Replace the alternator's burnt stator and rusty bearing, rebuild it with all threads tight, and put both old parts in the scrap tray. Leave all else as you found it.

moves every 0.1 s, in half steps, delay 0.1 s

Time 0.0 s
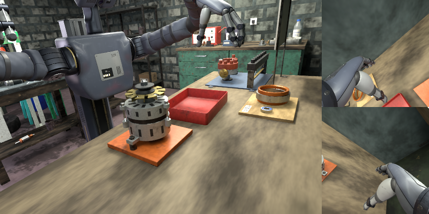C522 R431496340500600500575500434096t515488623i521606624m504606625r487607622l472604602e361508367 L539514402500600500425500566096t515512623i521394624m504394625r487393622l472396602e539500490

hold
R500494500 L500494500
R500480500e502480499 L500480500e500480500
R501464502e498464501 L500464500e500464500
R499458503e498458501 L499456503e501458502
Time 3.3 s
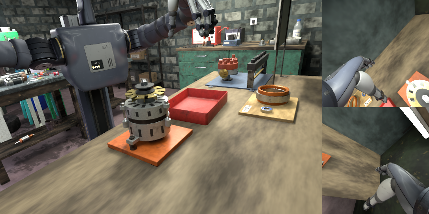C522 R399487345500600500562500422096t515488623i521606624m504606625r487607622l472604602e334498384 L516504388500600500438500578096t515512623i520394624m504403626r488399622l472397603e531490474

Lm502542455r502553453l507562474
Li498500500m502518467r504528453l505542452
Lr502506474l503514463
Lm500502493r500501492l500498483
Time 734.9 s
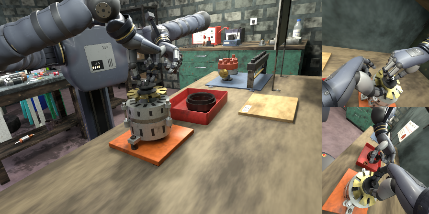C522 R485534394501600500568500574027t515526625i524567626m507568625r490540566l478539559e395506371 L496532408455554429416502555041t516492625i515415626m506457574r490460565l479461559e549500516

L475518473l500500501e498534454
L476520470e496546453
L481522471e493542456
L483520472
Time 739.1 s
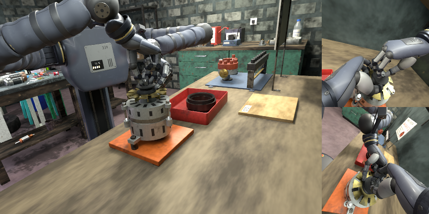C522 R485535394500600500575500566012t515534624i524560625m506561625r490540562l479540556e394506371 L487540397455550426415500552030t515484624i515424625m506455563r490458556l478458551e547512499

R498498501500596500500r500500497l500500498
R500498500500594500500t501518494m500492497r500500497l500500498
R500498500502592499500t501520493i498489496m500491496l500501498
R500498500502592499500t502524491i498487495m500489495r500501498l500501498e507446514
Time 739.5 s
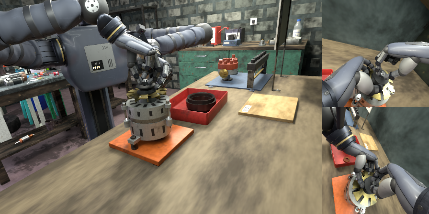C522 R485535394500600500600500502012t515534624i524560625m506561625r490540559l479540554e385498371 L487540397455550426415500552030t515484624i515424625m506455563r490458556l478458551e547512499

R500498500500596500500l500501498
R500498500500600500500r500501499
R502498499500602500500r500501499l500501499
R502498499500604500500e581454535
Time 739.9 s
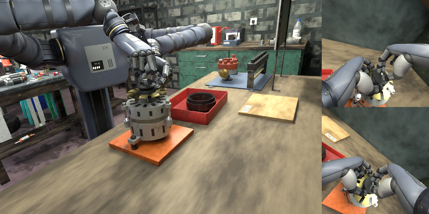C522 R485535394500600500576500435011t515534624i525559625m506561625r490541557l478541552e390487374 L487540397455550426415500552030t515484624i515424625m506455563r490458556l478458551e547512499

R500498500500604500500
R500498500500602500500i497489496r499501499
R500498500500602500500e582466551
R497498499500598500500t502521492i498490497m500490496r499501499e572458559
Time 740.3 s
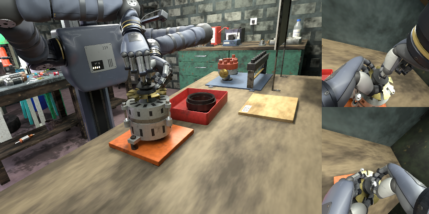C522 R485535394500600500509500400011t515534624i524559625m506561625r490542556l478542551e408480382 L487540397455550426415500552030t515484624i515424625m506455563r490458556l478458551e547512499

R497498499498564501500t501516494i498492497m500492496r500501499
Rt502519493i498491497m500491496
Rt502518494i498492497
R497498499502500499500t502517494m500492497e499494503
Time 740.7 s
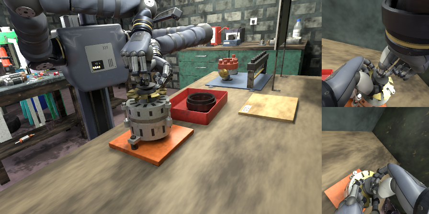C522 R485534394500600499472499404012t515533624i524559625m506561625r490543556l478542551e418475390 L487540397455550426415500552030t515484624i515424625m506455563r490458556l478458551e547512499

R498498501t502520493i498492497m499492496
Rt502523492i498490497m499490496
Rt502519493i498492497m499492496
Rt501507498i499497499m500497499
Rt500499500i500501500m501501500
Rt500498500i500502500m501502500
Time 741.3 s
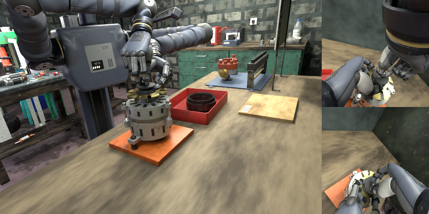C522 R485534394500600500471500404013t515532624i524559626m506561625r490543556l478542551e418474391 L487540397455550426415500552030t515484624i515424625m506455563r490458556l478458551e547512499

Rt500497500i500503500m501503500
Rt500497500i500504500m500504500
Rt500495500i500507500m500504500r500499502l500500502
Ri500505500r500498506l500499504
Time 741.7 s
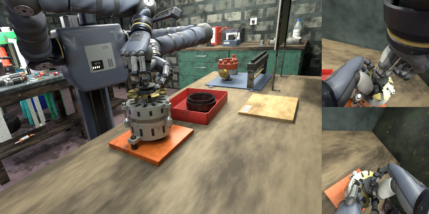C522 R485534394500600500471500404021t515528624i524564626m507565625r490543556l478542551e417474390 L487540397455550426415500552030t515484624i515424625m506455563r490458556l478458551e547512499

Rt500498500r500499504l501497504
Rr500499507l501498505
R500500500500496500500l500500503
R500500500500462500500l500500503
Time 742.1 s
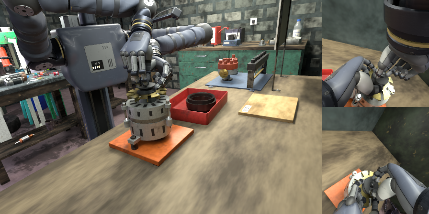C522 R485534394500600500472500404027t515525624i524568626m507567625r490540563l479539557e417474390 L487540397455550426415500552030t515484624i515424625m506455563r490458556l478458551e547512499

R500500500500422500500r500500502
R496498499500402500500e422504460
R496500499500398500500l501500501
R498500501500398500500
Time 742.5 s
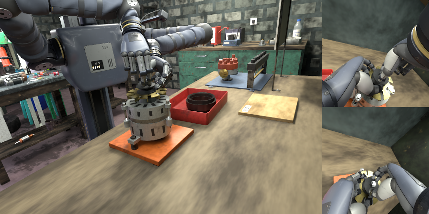C522 R485534393500600500529500404027t515525624i524568626m507567625r490540566l478539559e407474385 L487540397455550426415500552030t515484624i515424625m506455563r490458556l478458551e547512499

R500500500500398500500e418538462
R500500500500400500500
R498500501502400499500
R500500500502404499500e453550476
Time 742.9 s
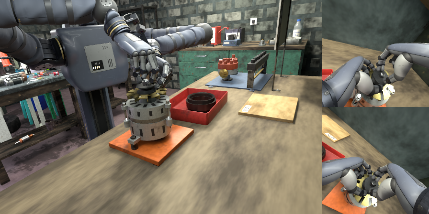C522 R485534394499600499587501451027t515525624i524568626m507567625r490540566l479539559e390482376 L487540397455550426415500552030t515484624i515424625m506455563r490458556l478458551e547512499

R499500498501410497500
R500500500501412497500
R502500499500412500500e521584482
R501500497500408500500
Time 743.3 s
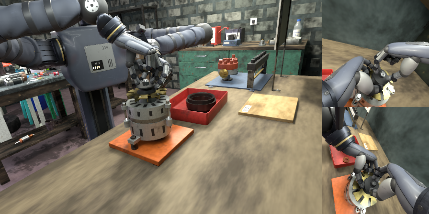C522 R485534394500600500598500517027t515525625i524568626m507567625r490540566l479539559e383493372 L487540397455550426415500552030t515484624i515424625m506455563r490458556l478458551e547512499

R499504498501404502500
R498500501500416500500
R499500503499452498500
hold
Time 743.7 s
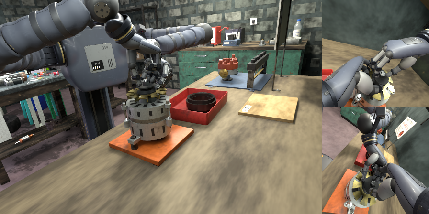C522 R485534394500600500569500572027t515525624i524568626m507567625r490540566l479539559e394506371 L487540397455550426415500552030t515484624i515424625m506455563r490458556l478458551e547512499

hold
Rt500506500i500494500m499496500
hold
Rt500505500i500494500m500496501
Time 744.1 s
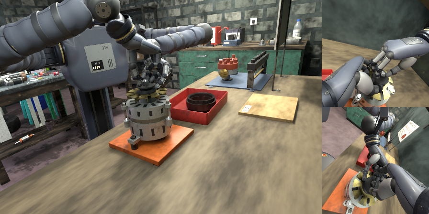C522 R485534394500600500568500574022t515528625i524565626m506565625r490540566l479539559e395507371 L487540397455550426415500552030t515484624i515424625m506455563r490458556l478458551e547512499

R500498500t500505500i500494500m500496500
Rt500500499i500494500m500495500
Ri499499500m500494500
Rt500506499i499496499m500499500
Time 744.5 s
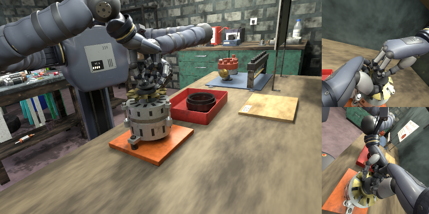C522 R485534394500600500568500574015t515530625i525560627m506561626r490540566l479539559e395507371 L487540397455550426415500552030t515484624i515424625m506455563r490458556l478458551e547512499

Rt502517496i498492497m500496497r500500498l500500498
Rt502522494i498489496m500493496r500500497
Rt503519494r500500497l501500497
R498500501500516500500t503519494i498488496r500500497
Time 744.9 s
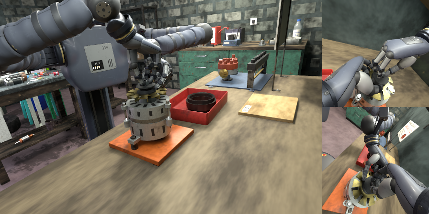C522 R485534393500600500568500574012t514533624i524560626m507560625r490540564l479539558e395507371 L487540397455550426415500552030t515484624i515424625m506455563r490458556l478458551e547512499

R498500501500556500500r500500497l501500498
R498500501500588500500r500500497l500500498
R498500501500596500500m499492496r500500497l500500498
R500500500502594499500t504522492i497486495m499490495l500500498
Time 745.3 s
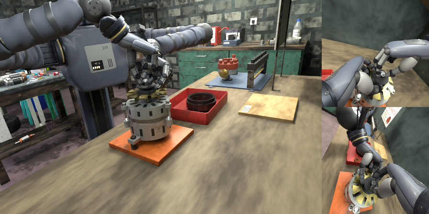C522 R485534393500600499593500535012t514533624i525560626m507560625r490540560l479539555e388504370 L487540397455550426415500552030t515484624i515424625m506455563r490458556l478458551e547512499

R500500500502594499500t505524491i497485494m499489495r500501497l500501498e488450509
R500500500500594500500t505526490i496484494l500501498
R500498500499570498500
R500498500499532498500r499501499l500501499
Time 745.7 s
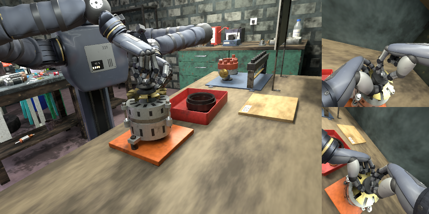C522 R485534394500600500595500469011t513533624i524559626m506559625r490541557l479540552e386494372 L487540397455550426415500552030t515484624i515424625m506455563r490458556l478458551e547512499

Rt505518494i498488496m500493497l500501499
Rt506520493r500501499
Rt507523492i497486495m499491496r500501499l500501499
R500500500502526499500t507528488i496484493m499488494
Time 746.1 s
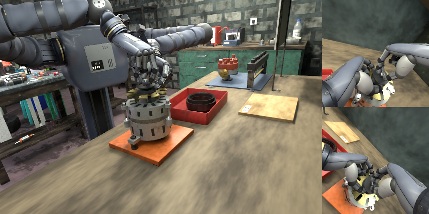C522 R485534393500600499592500462011t513533624i525559626m507559625r490542556l478541551e387492372 L487540397455550426415500552030t515484624i515424625m506455563r490458556l478458551e547512499

R500500500503566501500i496483493r500501499e540466515
R501500502501590502500t507528488
R501500502498596501500
R500500500497572499500t510528488
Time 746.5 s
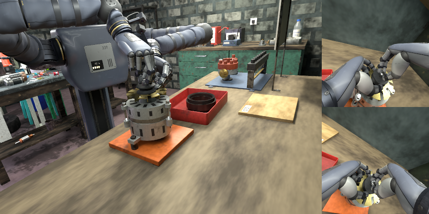C522 R485534394500600500563500422010t510534624i525558626m507560625r490543556l478542551e394486375 L487540397455550426415500552030t515484624i515423625m506455563r490458556l478458551e547512499

R499498498500534500500t513528489i496485494m499486494
Rt515528489i496486494m499485493
hold
Rt516528488
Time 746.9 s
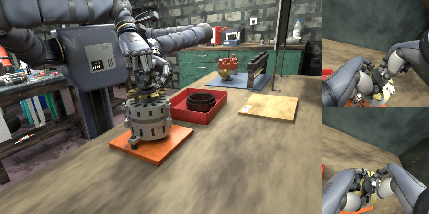C522 R485534394500600500543500410010t509534624i525557626m507561625r490543556l478542550e402484378 L487540397454550426415500553030t514484624i515423625m506455563r490458556l478458551e547512499

hold
Rt517529488
hold
Rt515526489i497487494m498486493
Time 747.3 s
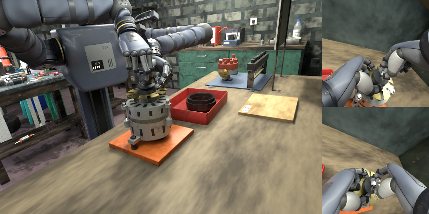C522 R485534394500600500543500410011t512533624i524557626m508561625r490543556l478542550e402484378 L487540397454550426415500553030t514484624i515423625m506455563r490458556l478458551e547512499

Rt500511496i499494498m499493497
Rt490497500i500501500m500501500
Rt486485505i501505502m501504501
Rt485485504i501506501m501505501
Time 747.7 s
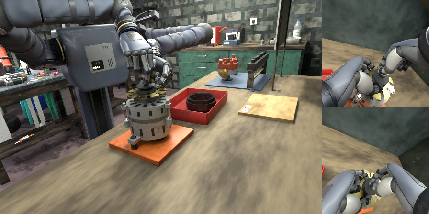C522 R486534394501600500543500410002t524542622i524556625m507561625r490543556l478542550e402484378 L487540397454550426415500553030t515484624i515424625m506455563r490458556l478458551e547512499

Rt489489501i500506500m501505500
Rt494490500i500510500m500507500r500499502l500499501
Rt499493500i500509500m499503500r500498506l501498505
Rt502497500i499505500r500499504l500498504
